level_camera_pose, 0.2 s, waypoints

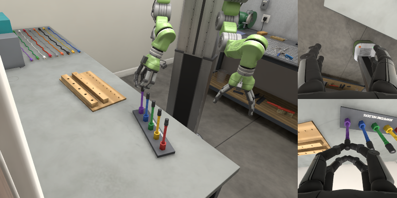R 1 493 876, -36 91 -22, 53 0 -85, 8, tips 18 -12 146, 18 12 146, -18 5 145, -18 -5 145. L 401 491 762, 0 100 0, -86 0 51, 126, tips 18 74 147, 18 -74 147, -18 -74 147, -18 74 147. Base. Camera 670, 4 54 84, 100 -8 0
R500623469464591478553500415008t500500500i500500500m500500500r500500500 L600623441500600500414500551126t500500500i500500500m500500500r500500500 B500500500

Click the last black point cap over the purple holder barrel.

R500627469464591478553500415000t500526485i500464478m500466476r500534476
